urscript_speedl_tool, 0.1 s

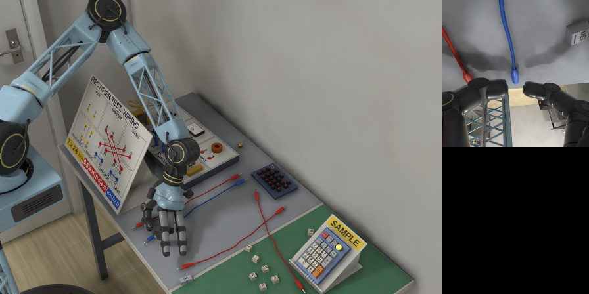R -201 1335 1138, -35 85 -39, 57 -13 -81, 19, tips 0 -22 158, 30 124 157, 0 20 160, -30 124 157. Base. Camera 1358, 0 65 76, 100 -1 0

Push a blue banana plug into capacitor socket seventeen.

speedl(in_tool([0.010, 0.010, 0.006, -0.03, 0.07, -0.05]), a=5)
rq_move(224)
set_thumb([0.000, 0.000, 0.000])
set_index([0.000, 0.000, 0.000])
set_middle([0.000, 0.000, 0.000])
set_ring([0.000, 0.000, 0.000])
set_base([0.000, 0.000, 0.00])
